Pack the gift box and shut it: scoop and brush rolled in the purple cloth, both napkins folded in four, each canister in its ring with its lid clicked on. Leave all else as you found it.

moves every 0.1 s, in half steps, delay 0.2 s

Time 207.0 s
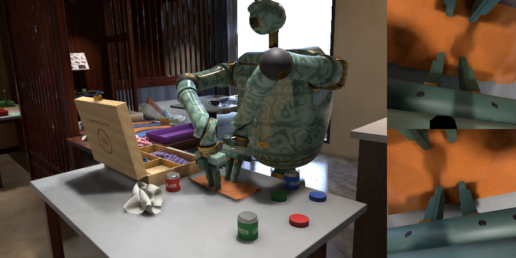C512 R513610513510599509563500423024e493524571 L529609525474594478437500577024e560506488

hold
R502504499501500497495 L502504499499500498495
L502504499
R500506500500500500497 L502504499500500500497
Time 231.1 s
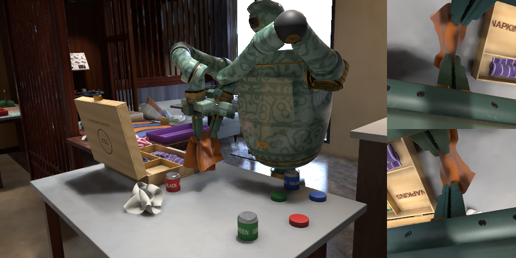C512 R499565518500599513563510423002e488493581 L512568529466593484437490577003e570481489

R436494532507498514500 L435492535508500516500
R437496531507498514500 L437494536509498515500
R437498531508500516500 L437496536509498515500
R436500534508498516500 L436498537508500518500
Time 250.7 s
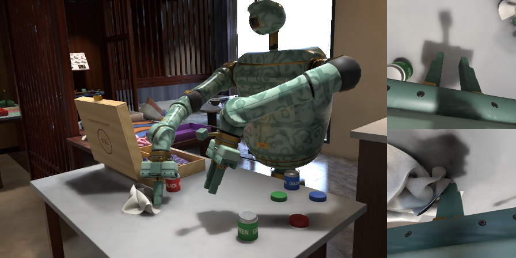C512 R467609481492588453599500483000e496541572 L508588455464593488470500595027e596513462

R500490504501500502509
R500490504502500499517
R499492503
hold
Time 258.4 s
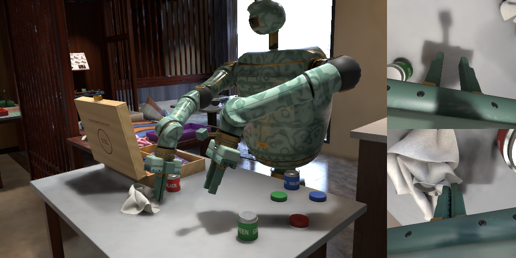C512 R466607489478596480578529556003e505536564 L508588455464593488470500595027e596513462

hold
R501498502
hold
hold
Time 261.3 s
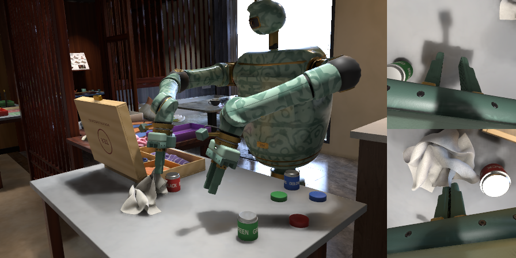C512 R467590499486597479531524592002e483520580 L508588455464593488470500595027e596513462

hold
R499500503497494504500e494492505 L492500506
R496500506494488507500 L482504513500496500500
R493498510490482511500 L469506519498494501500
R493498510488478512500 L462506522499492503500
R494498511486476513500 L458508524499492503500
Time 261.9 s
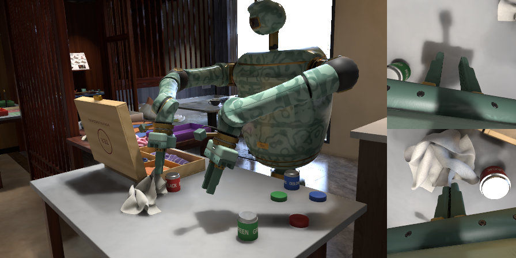C512 R467590499485596478528526592002e482519582 L507588456464593488470500595027e594514463

R494498511487476515500 L456510525499490503500
R494498511487476515500 L456510525499490503500
R496498511487476515500 L457510527499492503500
R495498509490478516500 L459512526499492503500
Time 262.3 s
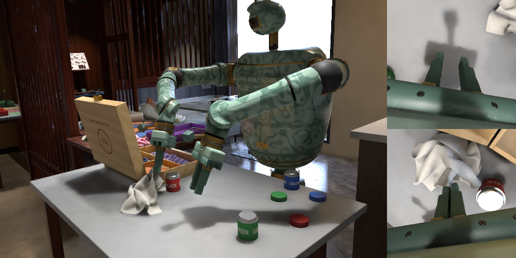C512 R465590501480592465507537593002e476518590 L497591461464592485463500593027e585516467

R495500509492478515500 L460514528499492503500
R495498509494480516500 L460516528499492503500
R497498508494482516500 L460516528499494503500
R496498506495482518500 L460516528499494503500
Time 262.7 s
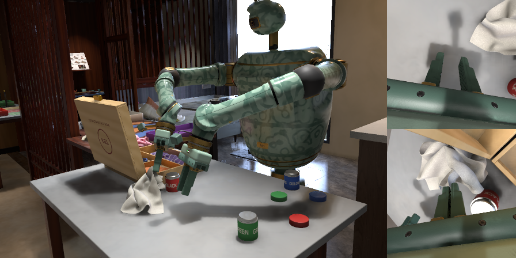C512 R464590503477586454487544589002e473518596 L488594466464591483457500590027e576518472

R496500506495480518500 L460516528499494503500
R496498506495480518500 L461518529498492501500
R497498508494482516500 L462516527498492501500
R497498508495486513500 L471512523
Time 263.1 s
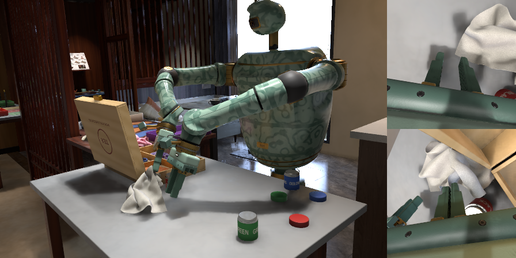C512 R463590505474582449471544585002e471518600 L480597472464591481453500588027e567523479

R498500505498490510500 L479508516499496503500
R501498502498494505500 L488504508
hold
hold
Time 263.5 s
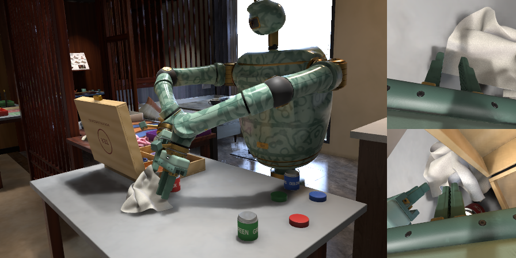C512 R463590506472577442455543579002e470518603 L473601477464591478448500586027e560526487

L503498501
hold
hold
L506498495504494500500
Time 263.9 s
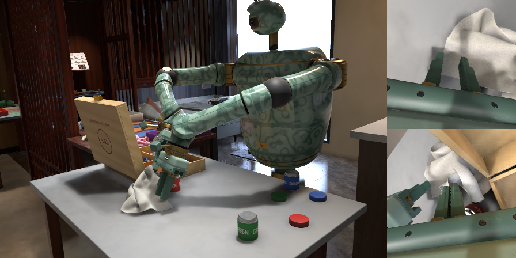C512 R463590506472576442455543578002e470518604 L472601477464591478448500586027e560526487

L514498487509486500503
R502500499 L523496478513476500500
L528496476517470499500
L526496479519468498500
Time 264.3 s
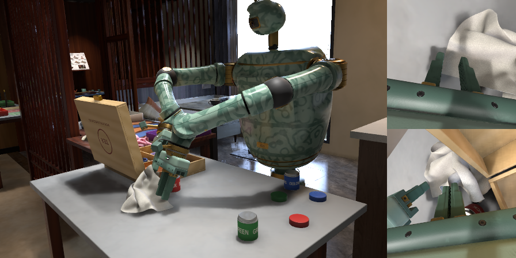C512 R463590506472576442455543578002e470518604 L473601476465591479444497583028e561526486

L519498484520466500500
L514498491520466500500
L509498496518468500500
L506498499518466500500
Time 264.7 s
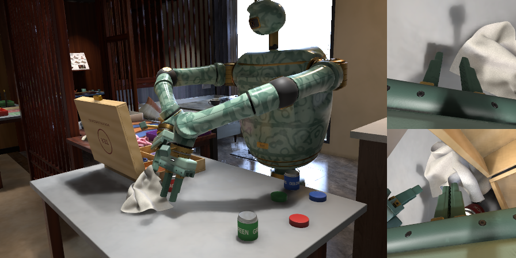C512 R463590506472576442455543578002e470518603 L478601471470594484426488566030e564526483

L506500499519466498500
L505500502519468498500
L504500503518468500500
L504500503518466500500
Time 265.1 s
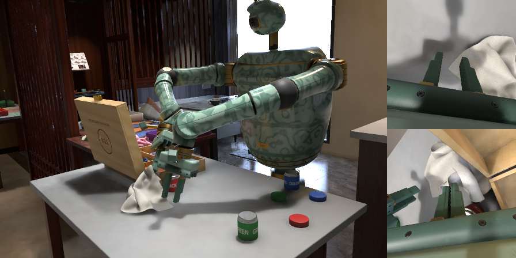C512 R463590506472576442455543578002e470518603 L480601471473596489413481546030e563527484

L503500501520466500500
L504498503520468500500
L504500503518468500500
L502500504518468500500
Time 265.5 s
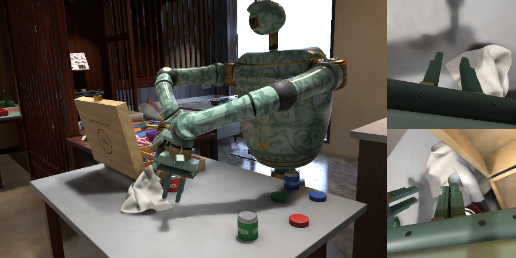C512 R463590506472576442455543578002e470518603 L480601471476597497404477517030e562529485

L501502506520466500500
L499500507520466500500
L499500507517468499500
L498502510517468499500
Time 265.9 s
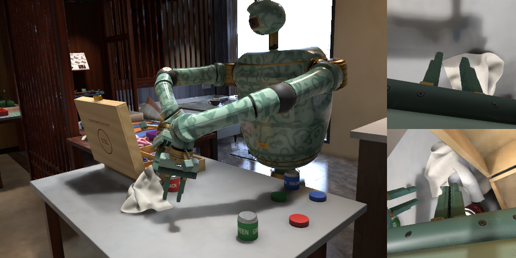C512 R463590506472576442455543578002e470518603 L481601472476597505403477490030e562530485

L496504511520466500500
L496504511520468500500
L494504511518468500500
L493502512518466500500
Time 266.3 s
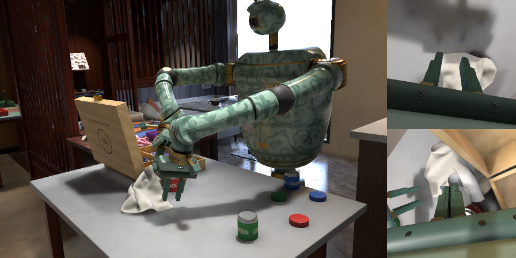C512 R463590506472576442455543578002e470518603 L480602474475596513409481463030e561532487

L493502514518466500500
L493504514520468500500
L495506513520468500500
L493506514518468500500
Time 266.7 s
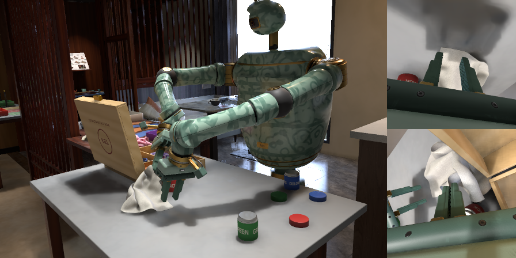C512 R463590506472576442455543578002e470518603 L479602476472594518420487442030e561534488

L492508515518468500500
L489512514512480501500
L488514512504492500500
L493510508
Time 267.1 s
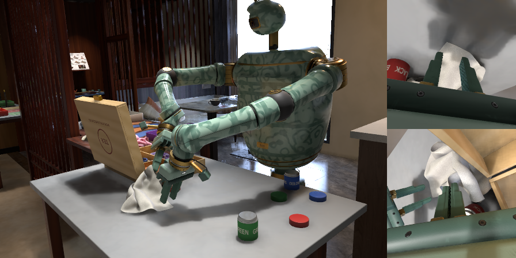C512 R463590506472576442455543578002e470518603 L477604479467591524438498421030e562536488

hold
L501500502
hold
hold
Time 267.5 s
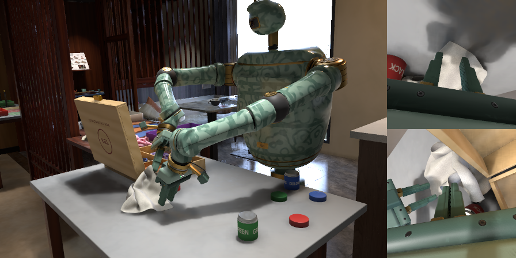C512 R463590506472576442455543578002e470518603 L475607481466591525441500419030e559538491

L497500499501496502500
L494502496501494502500
L491504495501494502500
L490502498501496502500
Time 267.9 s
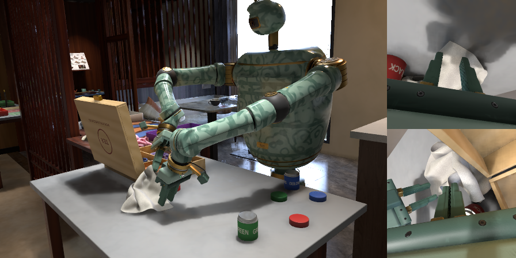C512 R463590506472576442455543578002e470518603 L475607481465590525442500419030e560538491

hold
hold
hold
L500500500
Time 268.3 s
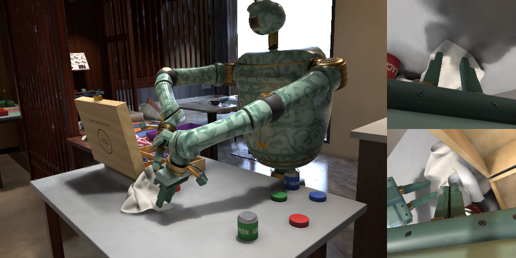C512 R463590506472576442455543578002e470518603 L473608480464590525444500417030e557539495

hold
L498502501498500501495
L498502501
L499504503
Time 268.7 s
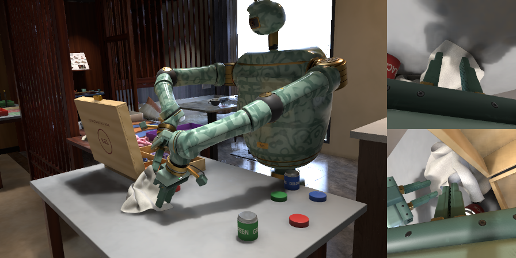C512 R463590506472576442455543578002e470518603 L473608480464590524444500417030e556539496

hold
L501502502500500500495
L501502502
hold
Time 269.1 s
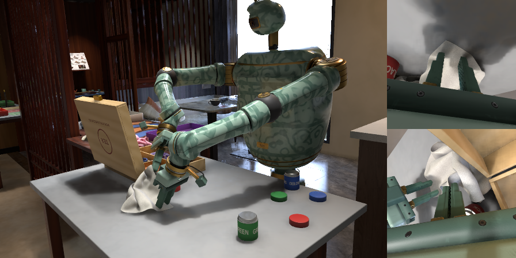C512 R463590506472576442455543578002e470518603 L473609480463590524444499417020e555539498

L501500502
hold
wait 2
L502496499500500500510
L503494496502500499500e493498510
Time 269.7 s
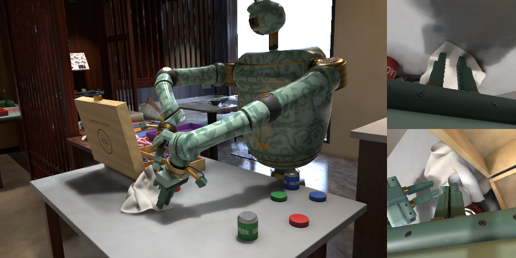C512 R463590506472576442455543578002e470518603 L473609481463590524444499417020e555539498

Le491498513
hold
hold
hold
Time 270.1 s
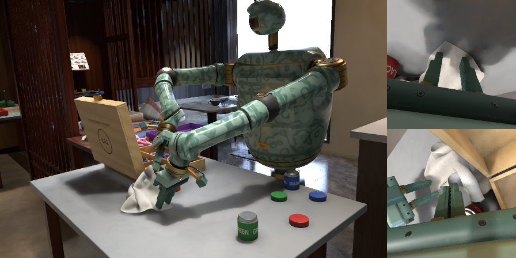C512 R463590506472576442455543578002e470518603 L473609480464590525444500417030e554539499

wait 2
Le495498509
hold
L500498500
Le511502482
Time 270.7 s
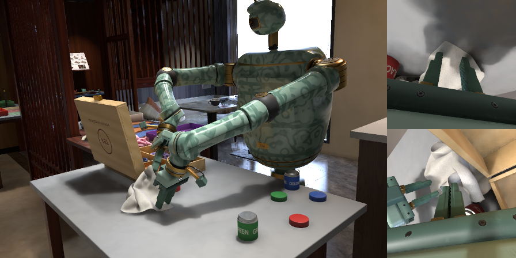C512 R463590506472576442455543578002e470518604 L473609480464590525444500417030e554539500

hold
Le512502479
L501498502
R501498502
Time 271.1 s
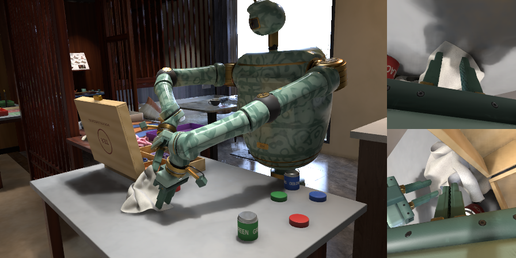C512 R463590506472576442455543578002e470518604 L473609480464590525444500417030e555539498

Le507502488
hold
hold
hold
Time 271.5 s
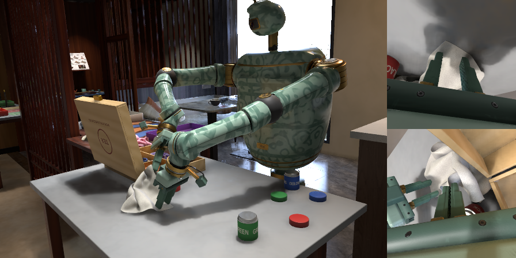C512 R463590506472576442455543578002e469518604 L473609480464590525444500417030e556540495

hold
hold
L501500502501496502500
L502500504503490505500
L504500503505486506500
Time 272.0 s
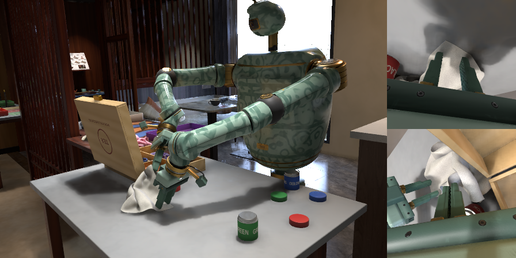C512 R463590506472576442455543578002e469518604 L473609480464590525444500417030e557540495

hold
hold
L501498502
hold
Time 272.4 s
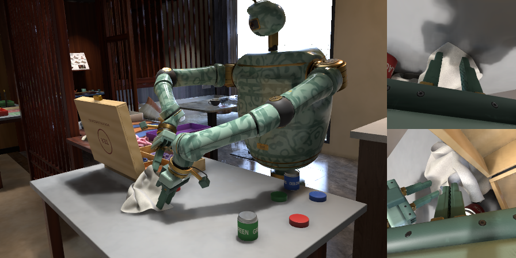C512 R463590506472576442455543578002e469518604 L473609480459588524451500413030e562541488

hold
hold
L501500502
L499502503
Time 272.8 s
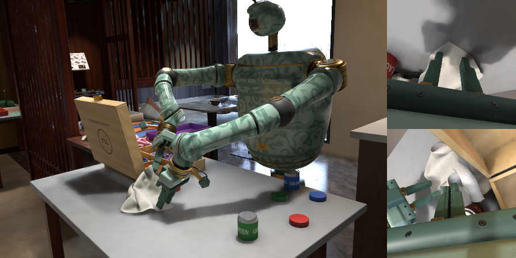C512 R463590506472576442455543578002e469518604 L473609480459588524451500413030e562541488

L499504503
L499504503
L499504503
L499504503500500500493
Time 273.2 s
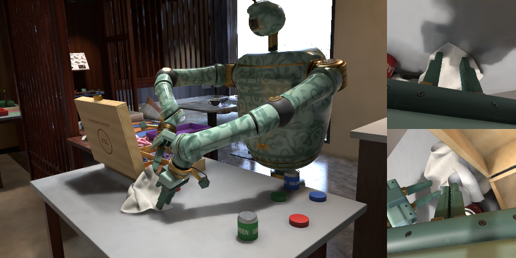C512 R463590506472576442455543578002e469518604 L473609481459588524451500413030e562541489

hold
hold
L500504500
L500506500498500501496
hold
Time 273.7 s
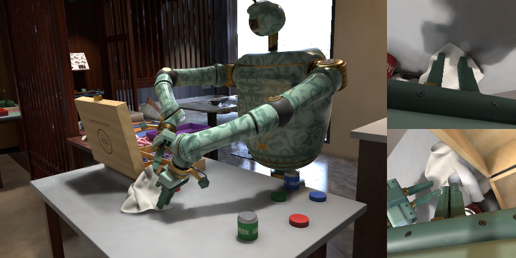C512 R463590506472576442455543578002e469518604 L473609481459588524451501413023e561541489

hold
L500504500
L500504500499500498494
hold
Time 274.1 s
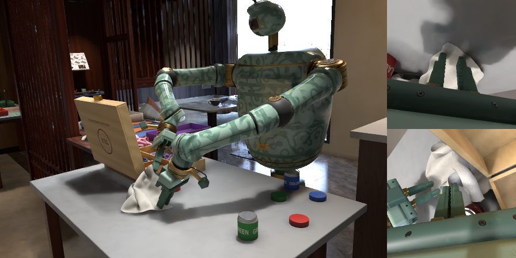C512 R463590506472576442455543578002e469518604 L472609481459588523451500413019e561541489

hold
hold
L501504502500500500496
hold
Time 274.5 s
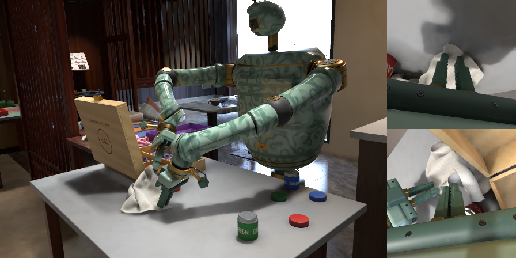C512 R463590506472576442455543578002e469518604 L472609481459588523450500413013e561541490

hold
hold
L502506499500498500497
hold
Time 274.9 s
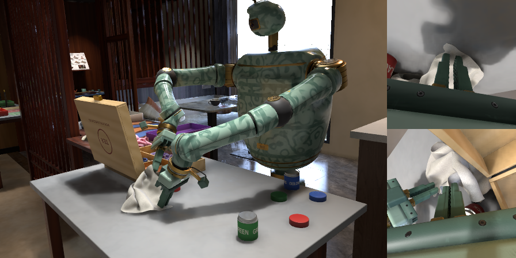C512 R463590506472576442455543578002e469518604 L472609481459588523450500413009e561541489

L502506499500500500505
hold
L501506502500500500495
L503504501
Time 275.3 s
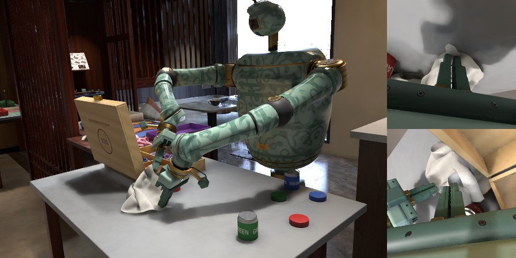C512 R463590506472576442455543578002e469518604 L472609481459588523451500413004e561541489

hold
L500506500
hold
hold
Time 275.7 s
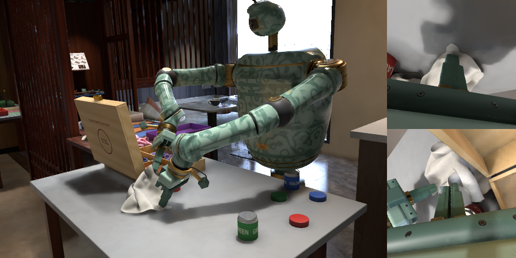C512 R463590506472576442455543578002e469518604 L472609481459588523451500413000e562541489

L503506501
hold
hold
hold
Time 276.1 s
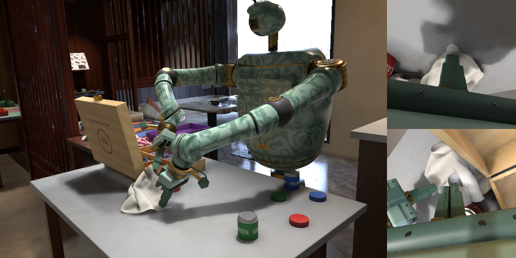C512 R463590506472576442455543578002e469518604 L472609481458588523451500413000e561541489

L502498499
L504498500499500498512
L504496500499502498500
L504494500499502498522
L503494501
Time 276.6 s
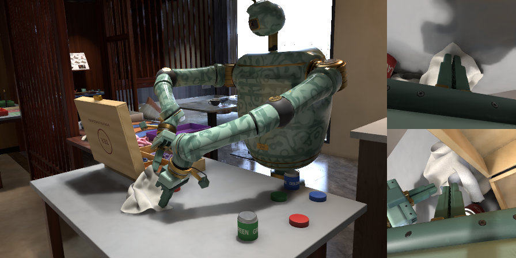C512 R463590506472576442455543578002e469518604 L473609481459588523451500413012e562541488

L502496499500500500507
L502498499
hold
hold
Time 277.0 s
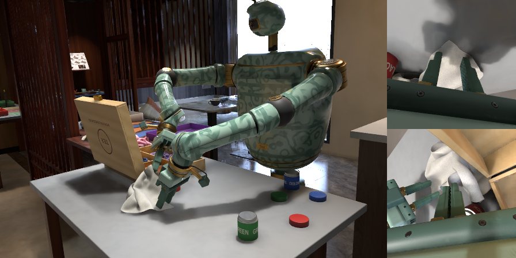C512 R463590506472576442455543578002e469518604 L473608480460589523450500413032e562540488

L494500501498500501512
L488500503
L491500504
hold
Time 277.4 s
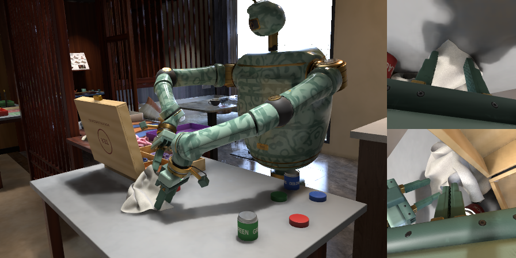C512 R463590506472576442455543578002e469518604 L472608480460589523450500413044e561540489

hold
hold
hold
hold
hold
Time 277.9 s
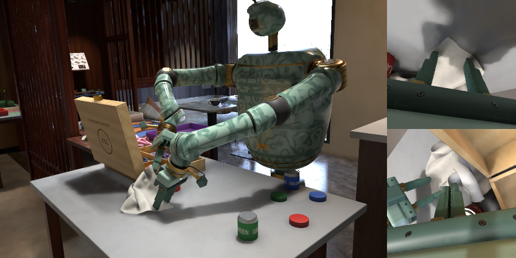C512 R463590506472576442455543578002e469518604 L472609481460589523450500413044e560540491

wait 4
L499500503
L499504503
L499506503
L498504501
L498506501
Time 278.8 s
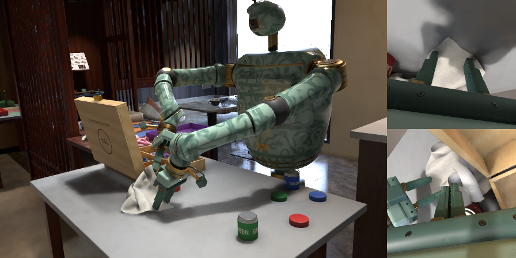C512 R463590506472576442455543578002e469518604 L471609481459589523450500413044e559541492

hold
hold
hold
L500506500502498499500
